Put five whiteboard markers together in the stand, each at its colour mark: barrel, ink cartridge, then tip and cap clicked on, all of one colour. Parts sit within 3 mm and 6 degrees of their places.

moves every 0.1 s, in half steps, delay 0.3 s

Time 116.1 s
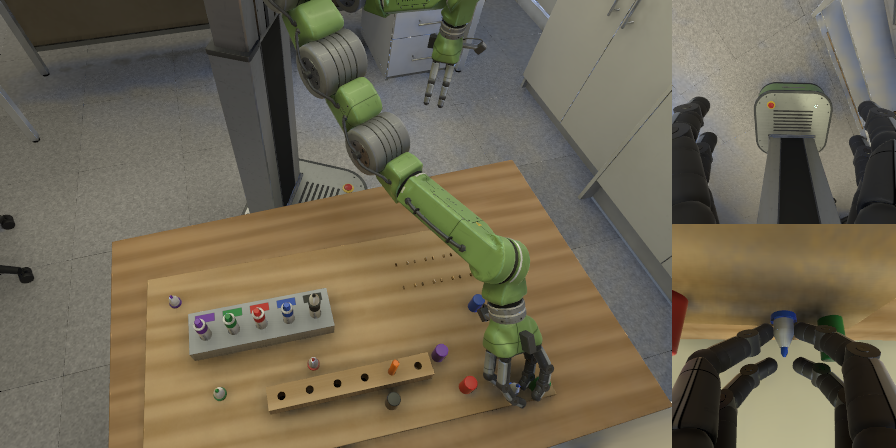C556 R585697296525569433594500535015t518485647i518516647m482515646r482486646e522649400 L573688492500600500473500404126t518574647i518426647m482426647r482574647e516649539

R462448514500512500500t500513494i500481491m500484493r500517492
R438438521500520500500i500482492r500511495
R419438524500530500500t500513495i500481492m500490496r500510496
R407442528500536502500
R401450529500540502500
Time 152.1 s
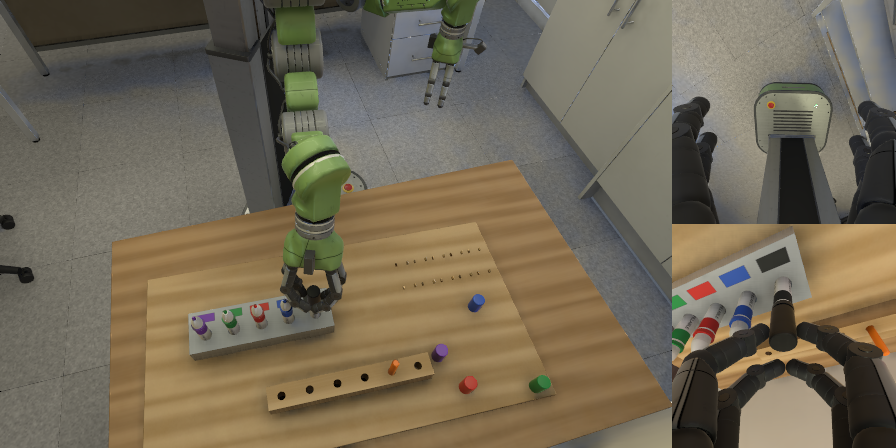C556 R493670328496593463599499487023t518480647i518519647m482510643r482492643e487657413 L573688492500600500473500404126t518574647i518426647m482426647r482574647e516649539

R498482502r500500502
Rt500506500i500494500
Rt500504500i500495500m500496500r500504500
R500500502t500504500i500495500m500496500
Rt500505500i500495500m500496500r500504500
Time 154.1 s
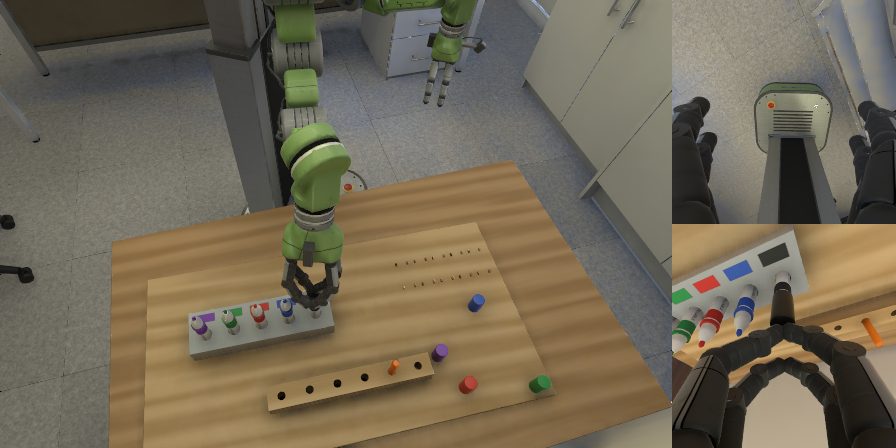C556 R492666329496593462599499487000t517494645i518505645m482505646r482495646e487656412 L572688493500600500473500404126t518574647i518426647m482426647r482574647e516649539

R511466498498500500500t501491501i500510501m500509500r500491500
R534458506496504499500t500493501i500508501r500493501
R558468513496506499500i500504501
R584484517496510501500t500494500i500507500m500507500r500493500
R599502516496514501500t500490500i500511500m500511500r500489500
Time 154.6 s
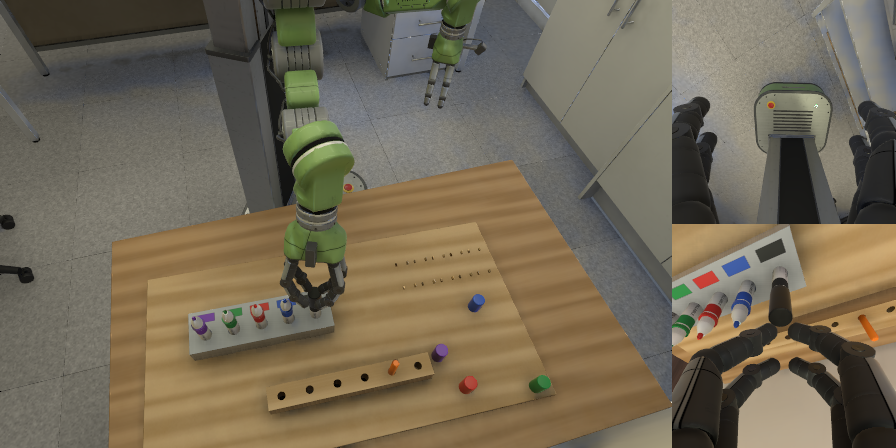C556 R496662328496593463599499486013t518485646i518514646m482514646r482486646e489652410 L572688492500600500473500404126t518574647i518426647m482426647r482574647e516649539

R605514516496514501500
R606520514494514501500
R605522516494514501500
R603526517494514501500
R600528519496514501500
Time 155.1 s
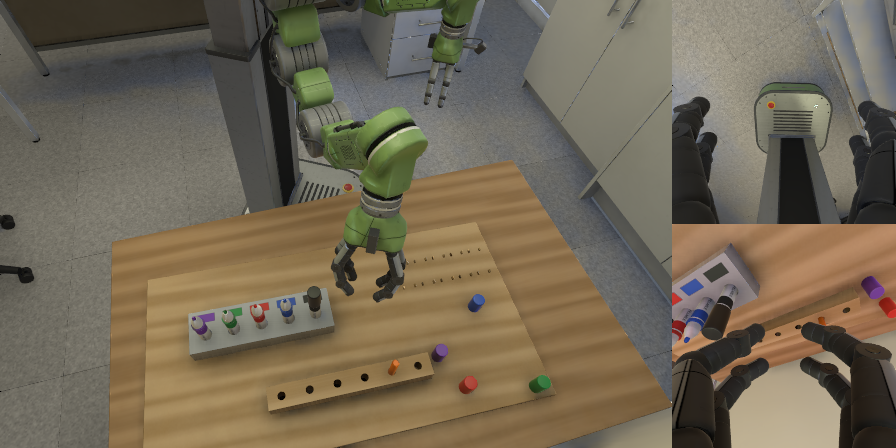C556 R520662331490591460597499475034t518475647i518525646m482525646r482475646e501653411 L573688492500600500473500404126t518574647i518426647m482426647r482574647e516649539

R601532517495514503500
R601536517495514503500
R599540516494514501500
R597542516494514501500
R593546515496514501500
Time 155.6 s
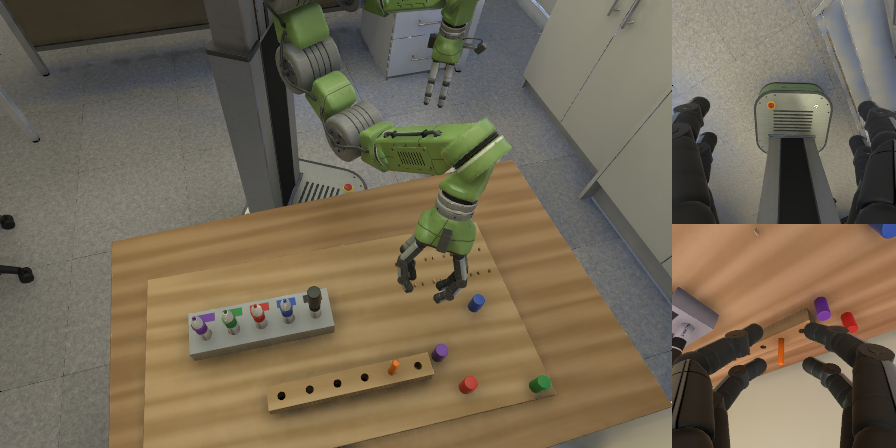C556 R547671335482589458593501462035t518474647i518526646m482526646r482475646e515654412 L573688492500600500473500404126t518574647i518426647m482426647r482574647e516649539

R585548513496512501500
R571550512496510499500
R547544509
R525534506498502498500
R507518504
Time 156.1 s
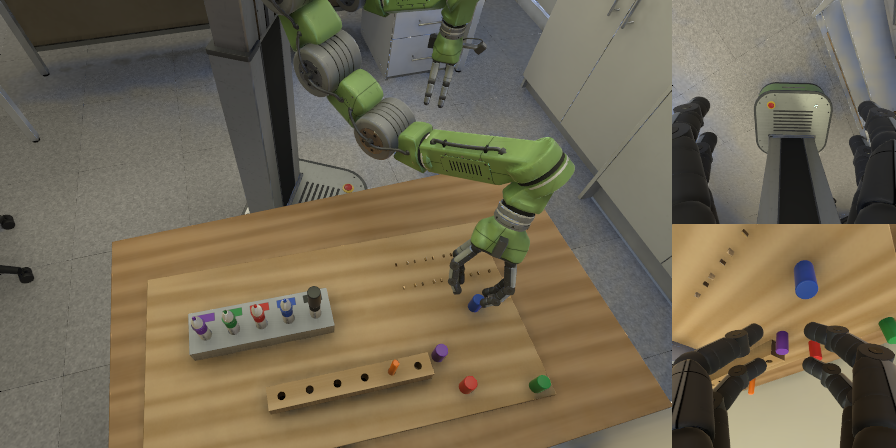C556 R570683338475587457587501451035t518474647i518526646m482526646r482475646e529651412 L573688492500600500473500404126t518574647i518426647m482426647r482574647e516649539

R500506502
Re500484500
hold
hold
R493512494
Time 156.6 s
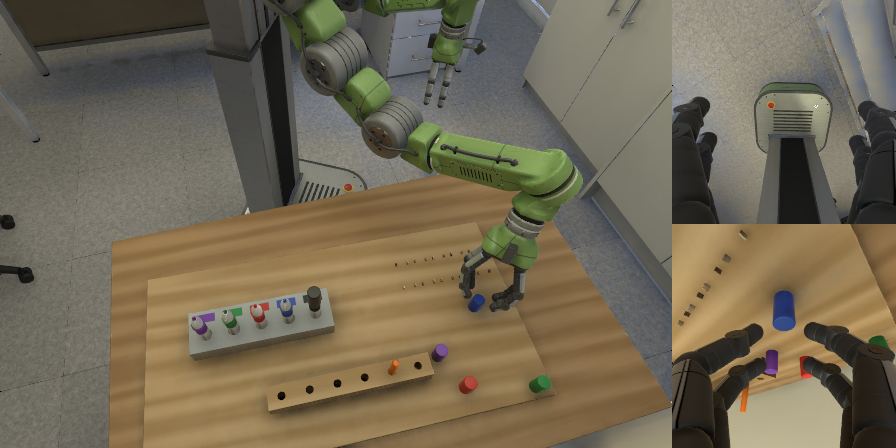C556 R574688339475587457587500450035t518474647i518526646m482526646r482475646e530651412 L572688492500600500473500404126t518574647i518426647m482426647r482574647e516649539

R491528488
R490536490
R495530495t500503500i500498500m500498500r500502500
R498518500t500508500i500492500m500492500r500508500
R500502502t500503500i500498500m500498500r500502500
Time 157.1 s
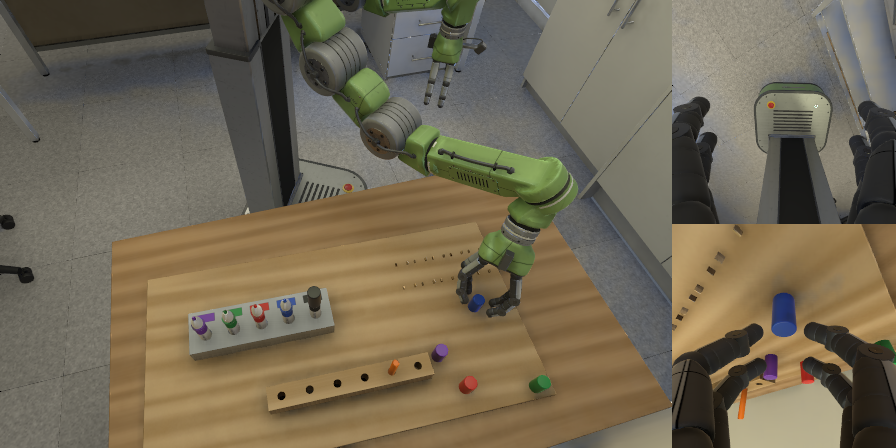C556 R573693336475587457587500450035t518474647i518526646m482526646r482475646e529652412 L573688492500600500473500404126t518574647i518426647m482426647r482574647e516649539

Rt500504499i500493499m500493499r500507499e502488498
Rt500502500i500498500m500499500r500502500
R498496502t500504500i500496500m500496500r500504500
R498492502t500504501i500497501m500497501r500504501
R494480501t500499500i500501500m500496500
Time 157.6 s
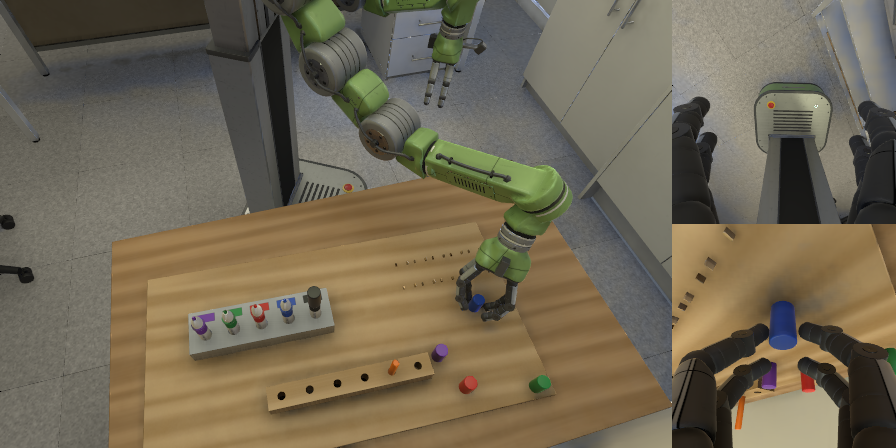C556 R573695336475587457587500450022t518481646i518519646m482519646r482481646e529652412 L573688492500600500473500404126t518574647i518426647m482426647r482574647e516649539

R487464501500502502500t500503498i500494498m500496498r500504498
R464446498500506502500t500508496i500488495m500491496r500509495
R439434496500510500500t500512496i500483494m500487495r500513494
R419432494500514500500m500490496
R409434494500516500500t500511496i500484494m500493497
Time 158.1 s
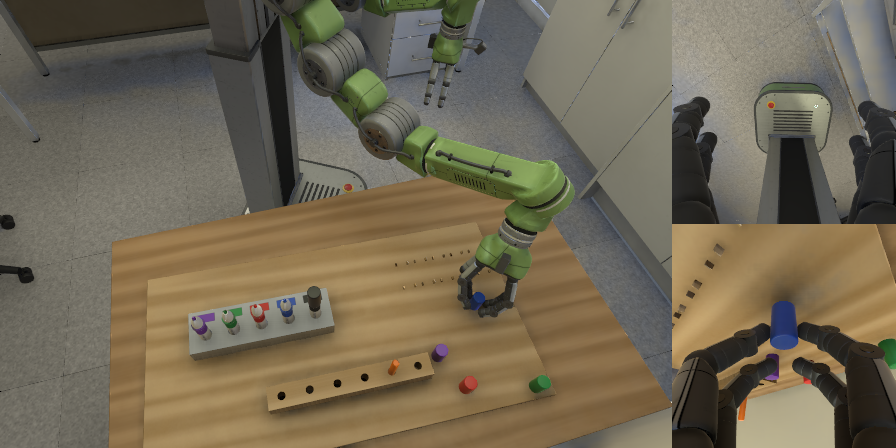C556 R569689336474587457586500449019t518483646i518518646m482513645r482488645e528651412 L573688492500600500473500404126t518574647i518426647m482426647r482574647e516649539

R401440492500518500500m500495498
R399444491500518502500
R397446491500520502500
R395450490500520502500
R393452492500518502500
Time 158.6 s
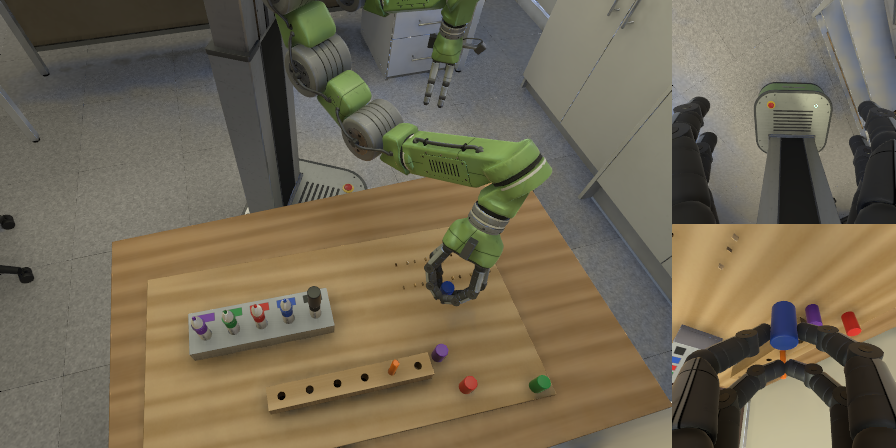C556 R546673334470587461578499438018t518483646i518517646m482507642r482494642e518651410 L572688492500600500473500404126t518574647i518426647m482426647r482574647e516649539

R393456492500518502500
R391458492500518502500
R389462491502518502500
R389466491502518500500
R391470492500518500500
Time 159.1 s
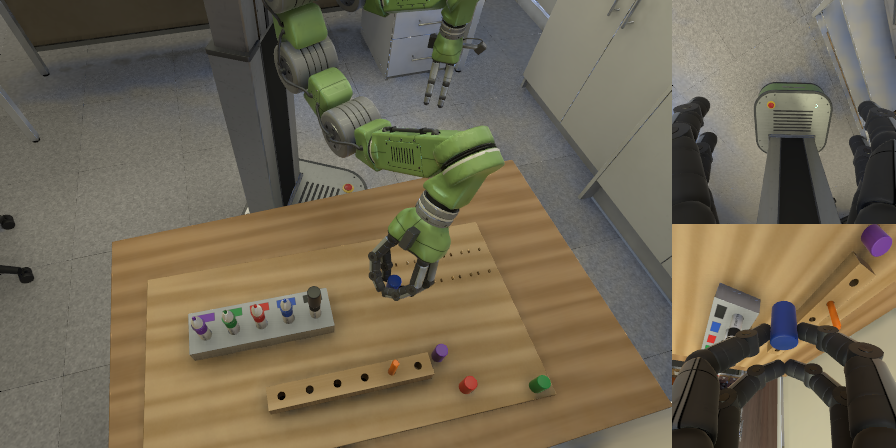C556 R519661331464587465568499426018t518483646i518517646m482507642r482494642e508647409 L573688492500600500473500404126t518574647i518426647m482426647r482574647e516649539

R389476491500518502500
R389484491500518502500
R397500493500516502500
R413516494498512500500
R443530497498508500500
